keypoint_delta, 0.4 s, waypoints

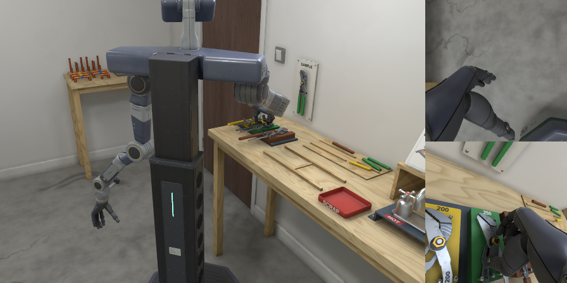R 270 716 1803, 4 100 0, 100 -4 -1, 10, tips 17 29 106, 17 65 108, 7 44 73, -10 40 64, -22 40 56. L -505 1116 1507, 42 88 -22, 79 -48 -39, 96, tips 15 12 123, 21 -106 124, 4 -106 125, -13 -107 122, -28 -104 102. Base. Camera 1612, 0 41 91, 100 0 0

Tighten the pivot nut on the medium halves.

R504500499510500486482500526t500500500i500500500m500500502r500500502l501500503 L500499500 B500500500
